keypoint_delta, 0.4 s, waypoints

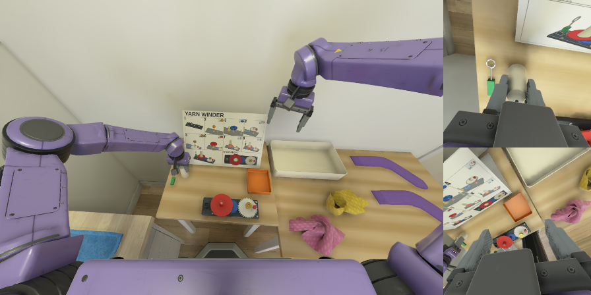R 224 364 395, 0 100 0, 91 0 -42, 94. L -198 665 382, 0 100 2, 99 1 -11, 33. Base. Head 0 52. Camera 727, 0 79 62, 100 0 0

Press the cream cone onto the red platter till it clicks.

R500500501499499498499500500 L541460471466500502530500494 B500500500
